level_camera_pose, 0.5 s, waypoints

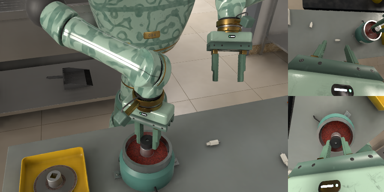R 12 514 491, 1 100 0, -89 0 45, 32. L 232 426 645, -2 81 -59, -100 -2 0, 58. Camera 620, 0 61 80, 100 -1 0
R503628373501600500411500545032 L558606411498581441400498500058

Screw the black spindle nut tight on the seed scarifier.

R503629372500600500502500600022 L558607411498581441400498500058
